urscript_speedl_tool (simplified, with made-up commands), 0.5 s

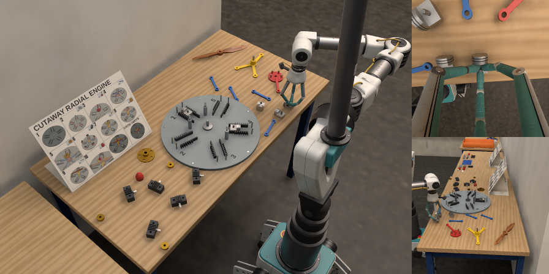R 377 1316 1339, 0 100 0, 96 0 28, 3, tips 0 -8 199, 7 4 200, -7 4 199. Base. Camera 1346, 0 76 65, 100 1 0

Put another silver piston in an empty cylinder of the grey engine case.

speedl(in_tool([0.013, -0.077, -0.091, 0.00, 0.00, 0.27]), a=5)
rq_move(255)
set_thumb([0.000, 0.000, 0.000])
set_index([0.000, 0.000, 0.000])
set_middle([0.000, 0.000, 0.000])
set_base([0.000, 0.000, 0.000])
